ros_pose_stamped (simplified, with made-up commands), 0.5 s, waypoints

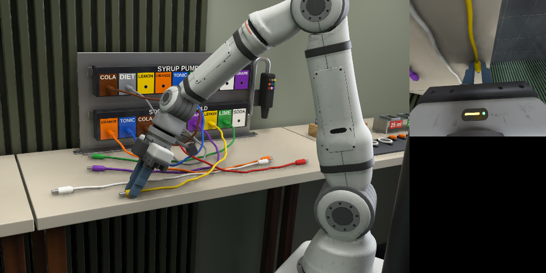R 495 172 15, 22 44 -87, -90 44 0, 15. Base. Camera -145 845 421, 53 -80 -28, -82 -57 5
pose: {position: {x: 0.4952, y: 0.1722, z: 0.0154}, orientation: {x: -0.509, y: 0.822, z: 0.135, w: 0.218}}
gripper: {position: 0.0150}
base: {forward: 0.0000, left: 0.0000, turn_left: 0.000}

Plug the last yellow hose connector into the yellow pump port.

pose: {position: {x: 0.4999, y: 0.1683, z: 0.0471}, orientation: {x: -0.488, y: 0.834, z: 0.126, w: 0.224}}
gripper: {position: 0.0001}
